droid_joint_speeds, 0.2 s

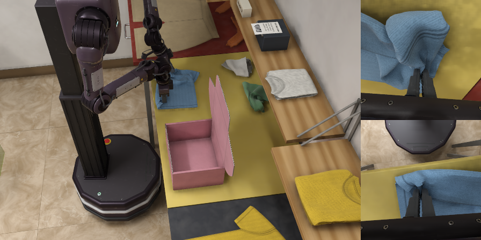R joints -7 6 -48 96 23 -86 20, 303 2 21, 0 0 -100, -9 100 0, 4. L joints 60 58 -125 116 -4 -49 117, 341 198 39, 43 -6 -90, -6 99 -9, 4. Torso joints 870. Base. Camera 387 -1343 1397, 0 66 -75, 100 0 -1

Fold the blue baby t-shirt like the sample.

[0.00, 0.00, 0.01, 0.00, 0.00, 0.01, -0.01, 0.95, -0.01, -0.01, 0.00, -0.02, 0.00, 0.01, 0.00, 0.94, 0.000, 0.000, 0.000, 0.00]
